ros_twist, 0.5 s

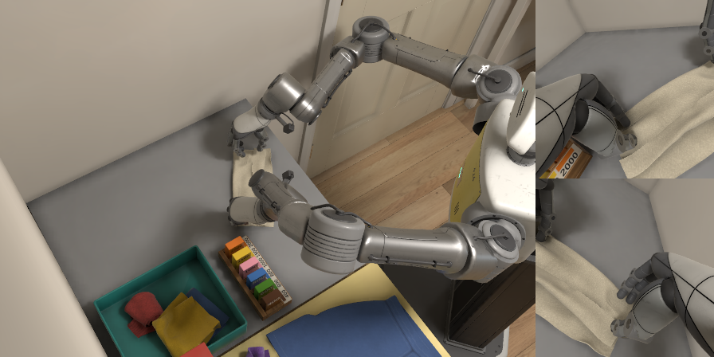R 680 -42 49, -12 -2 -99, 91 40 -12, 33, tips 14 25 134, 25 74 136, 6 75 135, -11 75 132. L 637 141 16, -1 -25 -97, -99 -16 5, 5, tips 16 -35 134, 17 -65 135, 7 -47 78, -11 -44 69. Base. Camera 452 919 1504, 9 -52 -85, -96 -26 6

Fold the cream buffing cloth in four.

right_twist: {linear: {x: 0.022, y: 0.003, z: -0.013}, angular: {x: 0.03, y: -0.06, z: -0.01}}
right_gripper: {position: 0.018}
right_thumb: {thumb_x: 0.001, thumb_y: 0.017, thumb_z: -0.003}
right_index: {index_x: -0.001, index_y: -0.013, index_z: -0.003}
right_middle: {middle_x: 0.000, middle_y: -0.010, middle_z: -0.002}
right_ring: {ring_x: 0.000, ring_y: -0.013, ring_z: 0.000}
left_twist: {linear: {x: -0.001, y: 0.001, z: 0.000}, angular: {x: 0.00, y: 0.01, z: 0.00}}
left_gripper: {position: 0.006}
left_thumb: {thumb_x: 0.000, thumb_y: 0.000, thumb_z: 0.000}
left_index: {index_x: 0.000, index_y: 0.000, index_z: 0.000}
left_middle: {middle_x: 0.000, middle_y: 0.000, middle_z: 0.000}
left_ring: {ring_x: 0.000, ring_y: 0.000, ring_z: 0.000}
cmd_vel: {linear: {x: 0.000, y: 0.000}, angular: {z: 0.000}}
